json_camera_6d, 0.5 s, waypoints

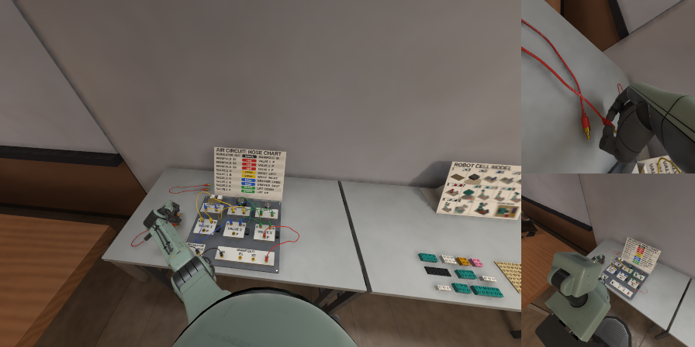R -452 235 990, 28 45 85, -63 -58 52, 0, tips 21 41 128, 25 68 131, 8 52 81, -13 49 72. Base. Head 3 44. Camera 889, 0 -72 -70
{"arm": {"position": [-0.452, 0.235, 0.990], "rotation": [-0.720, 0.683, -0.123, -0.634, -0.576, 0.517], "gripper": 0.000, "thumb": [0.021, 0.041, 0.128], "index": [0.025, 0.068, 0.131], "middle": [0.008, 0.052, 0.081], "ring": [-0.013, 0.049, 0.072]}, "base": [0.000, 0.000, 0.000], "head": [0.053, 0.769]}

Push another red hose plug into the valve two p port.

{"arm": {"position": [-0.452, 0.236, 0.991], "rotation": [-0.720, 0.684, -0.122, -0.633, -0.574, 0.519], "gripper": 0.000, "thumb": [0.023, 0.050, 0.124], "index": [0.026, 0.060, 0.126], "middle": [0.008, 0.054, 0.076], "ring": [-0.013, 0.050, 0.068]}, "base": [0.001, 0.000, 0.000], "head": [0.053, 0.770]}
